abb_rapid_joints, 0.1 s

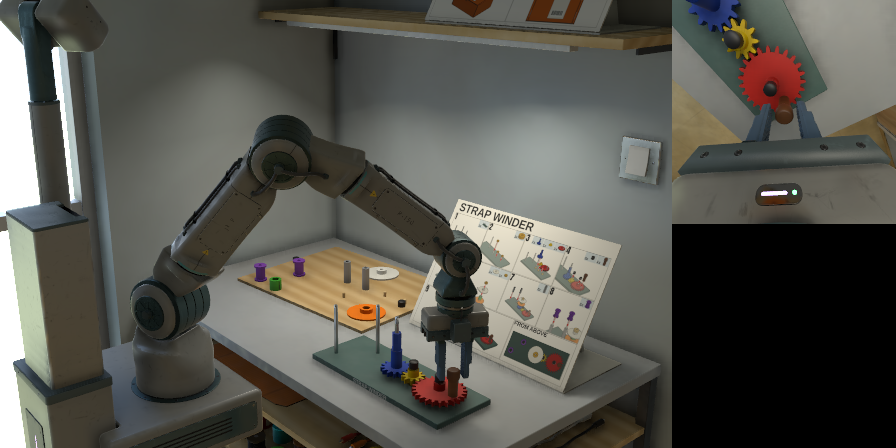R joints 67 34 31 101 -21 51 -89, 427 -358 79, 0 0 -100, 88 -47 0, 33. Torso joints 486. Base. Camera -577 -1307 793, 59 75 -30, 79 -62 -1
MoveAbsJ [66.8,33.7,30.5,100.9,-21.4,51.3,-89.0], vmax, fine, tool0;
g_MoveTo 33.1;
Set_torso [485.7];
Set_base [0.0,0.0,0.0];

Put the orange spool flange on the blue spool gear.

MoveAbsJ [66.9,31.9,31.2,100.1,-20.1,53.6,-89.0], vmax, fine, tool0;
g_MoveTo 40.1;
Set_base [0.1,0.0,0.0];
